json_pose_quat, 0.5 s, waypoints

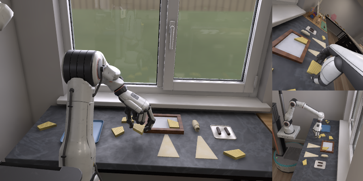R 575 -122 80, -2 -2 -100, -15 -99 2, 53, tips 21 28 176, 33 102 178, 9 103 178, -14 58 83, -31 58 75. Base. Camera -429 -220 696, 91 10 -39, 12 -99 1
{"arm": {"position": [0.575, -0.122, 0.080], "rotation": [0.010, 0.997, -0.075, -0.008], "gripper": 0.053, "thumb": [0.021, 0.028, 0.176], "index": [0.033, 0.102, 0.178], "middle": [0.009, 0.103, 0.178], "ring": [-0.014, 0.058, 0.083], "little": [-0.031, 0.058, 0.075]}, "base": [0.000, 0.000, 0.000]}

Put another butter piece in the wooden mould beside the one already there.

{"arm": {"position": [0.681, -0.213, 0.081], "rotation": [0.037, 0.999, -0.019, 0.000], "gripper": 0.039, "thumb": [0.021, 0.034, 0.176], "index": [0.033, 0.098, 0.177], "middle": [0.009, 0.101, 0.178], "ring": [-0.014, 0.059, 0.082], "little": [-0.030, 0.058, 0.075]}}
